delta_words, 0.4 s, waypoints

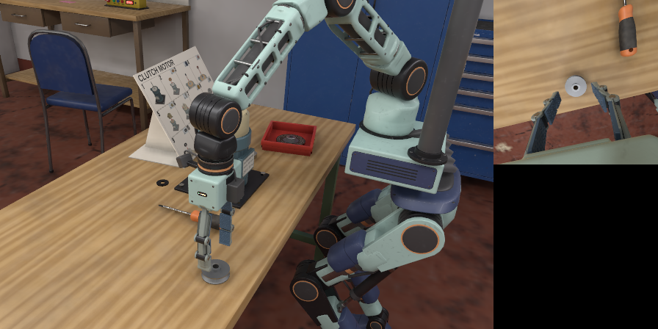R -39 537 662, 1 100 1, 42 -1 91, 74. Base. Camera 606, 2 46 89, 100 -4 0

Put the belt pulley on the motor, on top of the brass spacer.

R down 4 tipaway 0 B500500500
